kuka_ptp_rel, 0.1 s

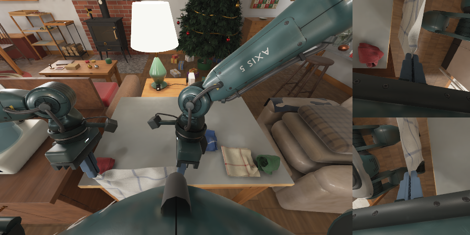R joints 135 7 -132 123 -31 40 -25, 261 -12 964, -27 14 -95, 96 1 -27, 2. L joints 105 67 -107 136 -71 87 -23, 256 227 964, -28 -6 -96, -96 -1 28, 2. Torso joints 389. Base. Head 0 45. Camera 110 0 1319, 71 0 -71, 0 -100 0

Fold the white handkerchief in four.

R: PTP_REL {A1 0.05, A2 -0.48, A3 -0.76, A4 -0.80, A5 -1.04, A6 -0.71, A7 -0.04}
R: GRIP(2.9)
L: PTP_REL {A1 -0.63, A2 -0.77, A3 0.06, A4 -1.47, A5 -1.21, A6 -0.53, A7 -0.75}
L: GRIP(3.0)
